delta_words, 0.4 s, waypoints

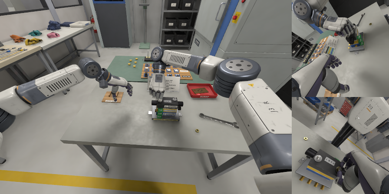R 74 411 429, 0 100 0, -12 0 -99, 5, tips 18 32 106, 18 60 108, 7 44 72, -10 40 64, -22 39 57. L -125 403 439, 0 100 0, -85 1 -53, 71, tips 15 -4 125, 21 -89 126, 4 -89 126, -12 -90 122, -28 -92 108. Base. Head -2 43. Camera 533, 0 68 73, 100 0 0

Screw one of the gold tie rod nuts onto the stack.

R right 2 down 1 away 2 cw 53 close 5t500505498i501492496m500500495r500500496l501501497 L right 0 open 1t500500500i500500500m500500500r500500500l500500500 B500500500
